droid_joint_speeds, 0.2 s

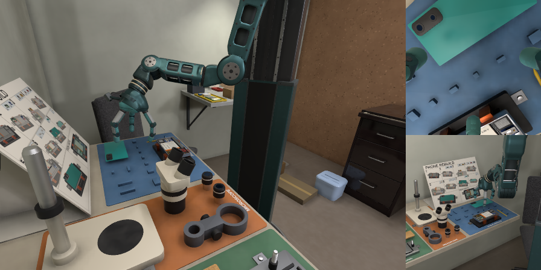R joints 67 6 92 37 -71 115, 300 -336 874, 8 -10 -99, -99 13 -9, 107, tips 0 -62 153, 53 31 153, -53 31 153. Torso joints 800. Base. Camera 769 213 1160, -80 -46 -38, -50 86 2

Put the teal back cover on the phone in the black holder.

[-0.22, 0.21, -0.42, -0.41, 0.53, 0.78, 0.28, 0.000, 0.000, 0.000, 0.000, 0.000, 0.000, 0.000, 0.000, 0.000, 0.000, 0.000, 0.000, 0.00]
